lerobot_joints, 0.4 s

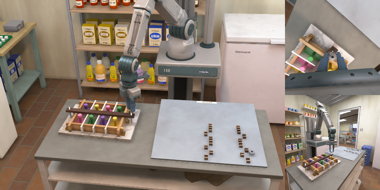R joints 27 40 7 100 -7 39 -149, 546 -200 105, 0 0 -100, 74 67 0, 23. Torso joints 424. Base. Camera 1835 69 1009, -83 -14 -54, -14 99 -3
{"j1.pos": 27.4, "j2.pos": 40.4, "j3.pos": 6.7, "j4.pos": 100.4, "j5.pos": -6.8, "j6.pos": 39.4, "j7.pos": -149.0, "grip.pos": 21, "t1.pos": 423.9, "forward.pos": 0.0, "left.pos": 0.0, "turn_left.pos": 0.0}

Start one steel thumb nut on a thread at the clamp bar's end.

{"j1.pos": 27.3, "j2.pos": 41.3, "j3.pos": 6.6, "j4.pos": 100.5, "j5.pos": -7.0, "j6.pos": 38.5, "j7.pos": -148.8, "grip.pos": 0, "t1.pos": 423.9, "forward.pos": 0.0, "left.pos": 0.0, "turn_left.pos": 0.0}
